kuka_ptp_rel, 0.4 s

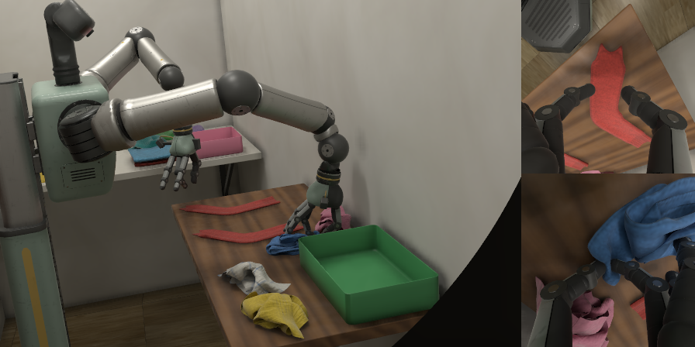R joints 105 24 -134 68 -66 38 -27, 594 -255 18, -22 8 -97, -91 34 23, 1, tips 0 -11 143, 23 80 144, 0 8 145, -23 80 144. L joints 123 44 -120 140 -69 10 46, 362 194 93, 0 -1 -100, 72 70 -1, 30, tips 0 25 145, 23 -103 129, 0 -23 147, -23 -100 131. Torso joints 649. Base. Camera -3 -1859 686, 27 92 -27, 95 -30 -9

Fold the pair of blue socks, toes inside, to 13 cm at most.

R: PTP_REL {A1 0.95, A2 1.03, A3 0.99, A4 1.62, A5 -1.03, A6 -1.11, A7 -0.81}
R: GRIP(0.0)
R: SET_index({index_x 0.0, index_y -1.2, index_z 0.6})
L: PTP_REL {A1 0.20, A2 0.04, A3 0.12, A4 0.09, A5 -0.07, A6 0.24, A7 0.09}
L: GRIP(30.1)
SET_torso({t1 -1.3})
